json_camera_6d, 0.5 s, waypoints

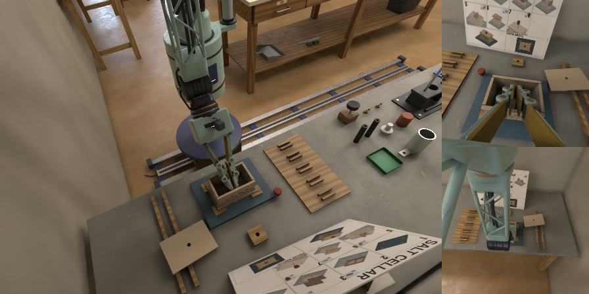R 35 117 792, 33 92 22, -90 38 -21, 7. Camera 1575, -7 -61 -79
{"arm": {"position": [0.035, 0.117, 0.792], "rotation": [0.280, 0.127, -0.951, -0.900, 0.380, -0.214], "gripper": 0.007}}

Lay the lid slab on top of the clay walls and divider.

{"arm": {"position": [0.035, 0.117, 0.793], "rotation": [0.280, 0.128, -0.951, -0.900, 0.381, -0.214], "gripper": 0.024}}
